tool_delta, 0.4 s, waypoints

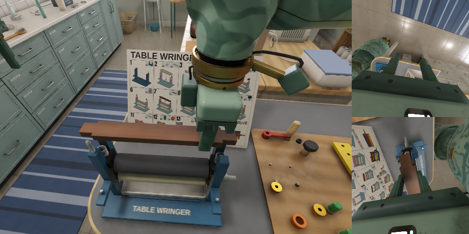R 51 238 192, -2 100 1, -7 1 -100, 35. L -414 212 368, -1 100 0, 7 0 100, 54. Base. Head 7 45. Camera 499, 0 71 70, 100 0 0

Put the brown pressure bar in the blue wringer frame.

R500501521500500500490 L500500500 B500500500 E500500
